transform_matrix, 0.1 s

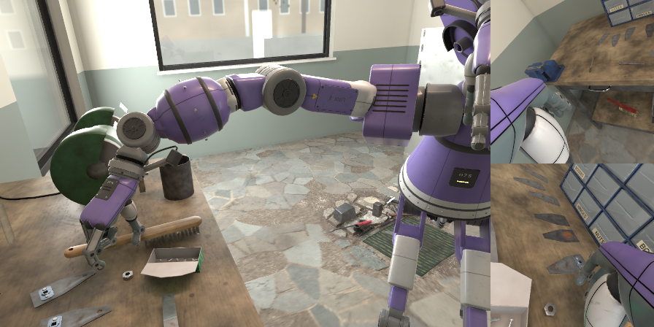R 617 -584 948, 4 0 -100, 100 -2 4, 40, tips 15 9 116, 15 84 116, 6 43 75, -10 40 66. L 415 -69 1164, 0 0 -100, -100 0 0, 96, tips 15 12 123, 21 -106 124, 4 -106 125, -13 -107 122. Camera 907 -164 1291, -82 -43 -37, -45 89 -6
right matrix: 0.023 0.999 0.036 0.617 1.000 -0.024 0.005 -0.584 0.006 0.036 -0.999 0.948; gripper: 0.040; thumb: 0.015 0.009 0.116; index: 0.015 0.084 0.116; middle: 0.006 0.043 0.075; ring: -0.010 0.040 0.066
left matrix: 0.001 -1.000 0.002 0.415 -1.000 -0.001 -0.003 -0.069 0.003 -0.002 -1.000 1.164; gripper: 0.096; thumb: 0.015 0.012 0.123; index: 0.021 -0.106 0.124; middle: 0.004 -0.106 0.125; ring: -0.013 -0.107 0.122

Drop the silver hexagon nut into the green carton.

right matrix: 0.031 0.999 0.018 0.616 1.000 -0.031 -0.004 -0.589 -0.004 0.018 -1.000 0.945; index: 0.015 0.085 0.116
left matrix: 0.000 -1.000 0.001 0.414 -1.000 0.000 -0.004 -0.070 0.004 -0.001 -1.000 1.164
